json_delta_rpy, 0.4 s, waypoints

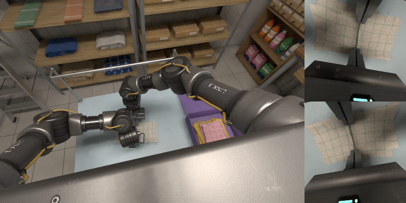R 421 18 26, -24 4 -97, 17 98 0, 2. L 334 35 27, 20 -5 -98, -24 -97 0, 2. Base. Head -12 60. Camera 115 -14 795, 49 -10 -87, -21 -98 0

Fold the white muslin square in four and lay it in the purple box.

{"right": {"position": {"x": -0.8, "y": -1.6, "z": 21.4}, "rotation": {"roll": 0.0, "pitch": -0.1, "yaw": -2.1}, "grip": 0.01}, "left": {"position": {"x": 0.5, "y": 1.8, "z": 20.8}, "rotation": {"roll": -0.1, "pitch": 0.0, "yaw": -2.2}, "grip": 0.01}, "head": {"pan": -0.1, "tilt": -0.1}}
